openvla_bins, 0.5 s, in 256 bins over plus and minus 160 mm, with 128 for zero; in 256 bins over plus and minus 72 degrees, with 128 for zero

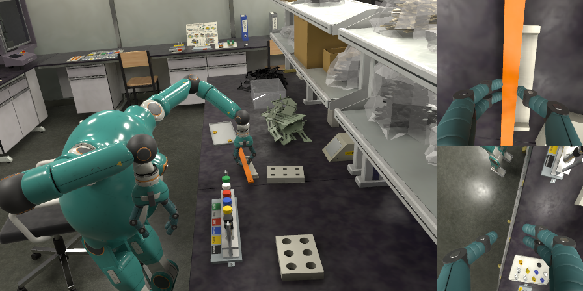R -161 220 999, 8 91 41, 96 -18 20, 42, tips 0 -30 146, 12 29 146, -12 29 147. L 128 83 1877, 8 91 42, 99 -11 5, 19, tips 0 18 144, 12 -18 146, -12 -18 146. Base. Camera 1702, -8 -91 -42

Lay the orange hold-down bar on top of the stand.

128 128 128 128 128 128 85 128 128 128 128 128 128 128 128 128 115 88 63 128 129 128 8 128 127 128 128 129 128 128 129 128 128 128 128
